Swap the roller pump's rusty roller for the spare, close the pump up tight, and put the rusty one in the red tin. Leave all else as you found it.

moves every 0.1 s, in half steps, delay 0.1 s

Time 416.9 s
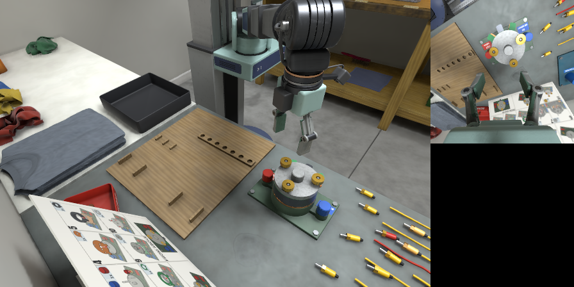C543 R534590349500600500543501410070e534540373

hold
hold
hold
hold
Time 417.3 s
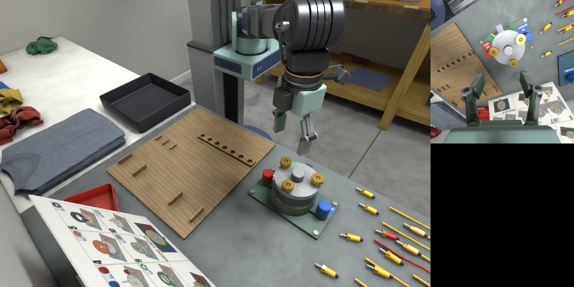C543 R534590349500600501543501410070e534540373

done
